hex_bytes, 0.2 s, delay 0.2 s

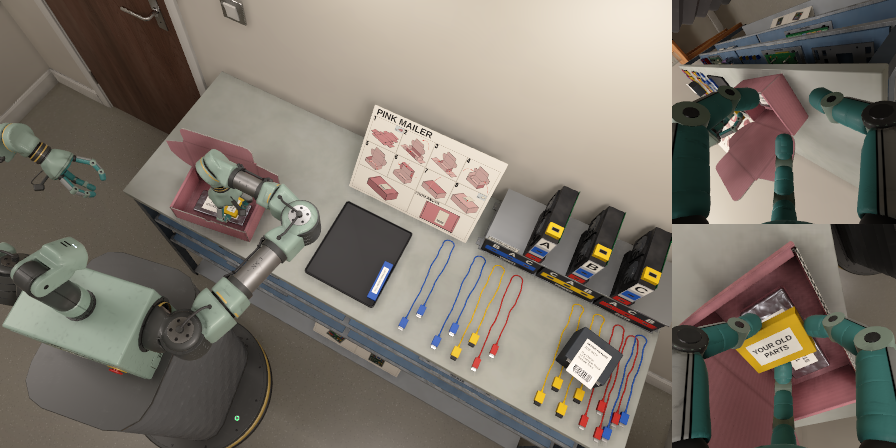R -316 1372 672, 0 100 -1, -99 0 -14, 45, tips 0 -31 146, 24 14 145, -29 15 146. L -725 1334 729, 67 70 -25, -65 71 25, 50, tips 0 33 147, 28 -16 146, -28 -16 146. Base. Camera 1492, 0 91 41, 100 0 0

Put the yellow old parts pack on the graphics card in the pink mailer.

69F9628148028047E7CAF800800800800800800800800800800800800800800800A56800800800800800800800800800800800800
